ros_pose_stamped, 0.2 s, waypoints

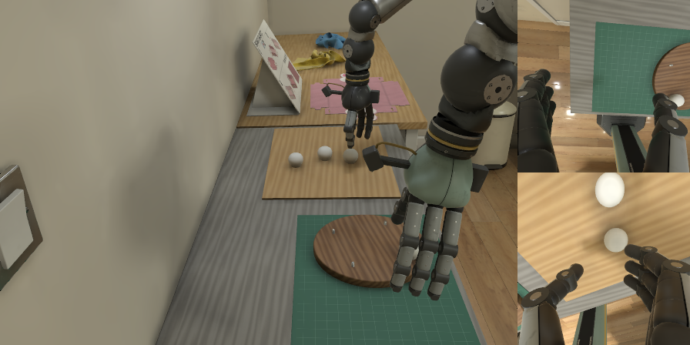R 501 -417 94, 1 1 -100, -37 -93 -2, 54, tips 0 -36 145, 23 34 146, 0 35 147, -23 34 147. L 484 257 225, 25 -1 -97, 0 -100 1, 126, tips 0 76 145, 23 -74 147, 0 -74 147, -23 -74 147. Base. Camera 599 802 617, 12 -88 -45, -99 -10 -7
right_pose: {position: {x: 0.5009, y: -0.4171, z: 0.0940}, orientation: {x: -0.982, y: 0.191, z: -0.006, w: 0.007}}
right_gripper: {position: 0.0540}
right_thumb: {thumb_x: 0.0000, thumb_y: -0.0363, thumb_z: 0.1450}
right_index: {index_x: 0.0230, index_y: 0.0344, index_z: 0.1464}
right_middle: {middle_x: 0.0000, middle_y: 0.0354, middle_z: 0.1468}
right_ring: {ring_x: -0.0230, ring_y: 0.0343, ring_z: 0.1467}
left_pose: {position: {x: 0.4837, y: 0.2573, z: 0.2255}, orientation: {x: 0.992, y: -0.001, z: 0.128, w: 0.005}}
left_gripper: {position: 0.1261}
left_thumb: {thumb_x: 0.0000, thumb_y: 0.0757, thumb_z: 0.1449}
left_index: {index_x: 0.0230, index_y: -0.0740, index_z: 0.1466}
left_middle: {middle_x: 0.0000, middle_y: -0.0740, middle_z: 0.1466}
left_ring: {ring_x: -0.0230, ring_y: -0.0740, ring_z: 0.1466}
base: {forward: 0.0000, left: 0.0000, turn_left: 0.000}

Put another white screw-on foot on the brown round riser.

right_pose: {position: {x: 0.5054, y: -0.4421, z: 0.0853}, orientation: {x: -1.000, y: -0.023, z: -0.008, w: 0.004}}
right_gripper: {position: 0.0542}
right_thumb: {thumb_x: 0.0000, thumb_y: -0.0359, thumb_z: 0.1445}
right_index: {index_x: 0.0230, index_y: 0.0342, index_z: 0.1462}
right_middle: {middle_x: 0.0000, middle_y: 0.0352, middle_z: 0.1467}
right_ring: {ring_x: -0.0230, ring_y: 0.0345, ring_z: 0.1461}
left_pose: {position: {x: 0.4838, y: 0.2572, z: 0.2257}, orientation: {x: 0.992, y: -0.001, z: 0.128, w: 0.006}}
base: {forward: -0.0001, left: -0.0001, turn_left: 0.000}
